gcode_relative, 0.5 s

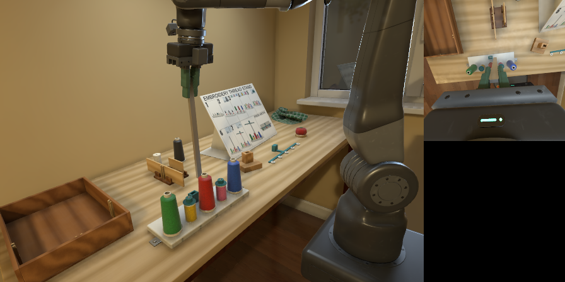R 461 185 333, 19 -1 -98, -3 -100 1, 16. Base. Camera -32 606 419, 67 -66 -33, -72 -69 -7

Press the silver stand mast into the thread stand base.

G91 G1 X-2.6 Y23.1 Z-25.1 A0.4 B0.1 C1.2 S0.0
